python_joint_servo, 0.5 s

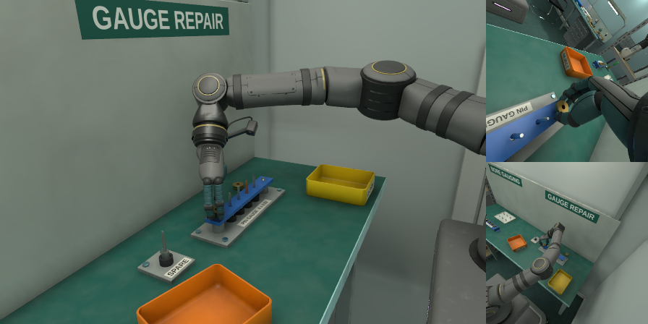R joints 31 75 78 61 -34 87 -91, 525 109 853, 0 0 -100, -46 89 0, 20, tips 12 22 104, 21 54 105, 5 55 105. Torso joints 461. Base. Camera 199 552 1142, 48 -80 -35, -86 -51 -3
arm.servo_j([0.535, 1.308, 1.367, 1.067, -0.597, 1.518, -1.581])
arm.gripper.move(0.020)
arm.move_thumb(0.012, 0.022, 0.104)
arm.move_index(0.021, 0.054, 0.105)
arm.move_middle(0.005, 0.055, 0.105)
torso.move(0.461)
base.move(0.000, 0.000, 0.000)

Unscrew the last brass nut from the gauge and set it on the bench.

arm.servo_j([0.874, 0.958, 1.270, 1.723, -0.599, 0.665, -0.623])
arm.gripper.move(0.031)
arm.move_thumb(0.012, 0.017, 0.104)
arm.move_index(0.021, 0.061, 0.105)
arm.move_middle(0.005, 0.061, 0.105)
